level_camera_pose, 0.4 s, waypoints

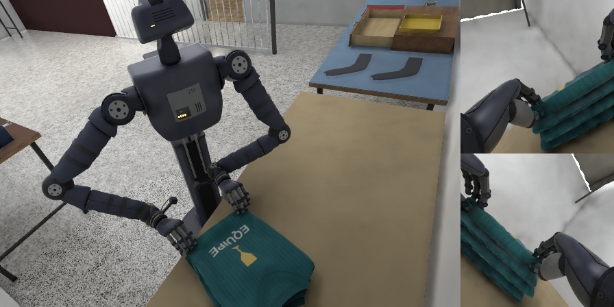R -259 856 527, 59 57 -58, 50 -82 -30, 5, tips 18 38 124, 22 59 126, 4 58 125, -13 59 122, -29 60 110. L -96 854 646, 37 55 -75, -27 84 48, 7, tips 13 -38 123, 22 -58 126, 4 -62 127, -13 -59 123, -29 -61 110. Base. Camera 942, -10 66 75, 99 15 0
R435714382559557442550418470005t500500500i500500500m500500500r500500500l500500500 L476714411537555425473584548007t500500500i500500500m500500500r500500500l500500500 B500500500

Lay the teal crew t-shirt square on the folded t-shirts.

R436713381559557442550419470031t497486500i499509498m500511499r501510499l502511500 L476713411537555425473584547030t503514501i499489499m500493498r500491499l501490500
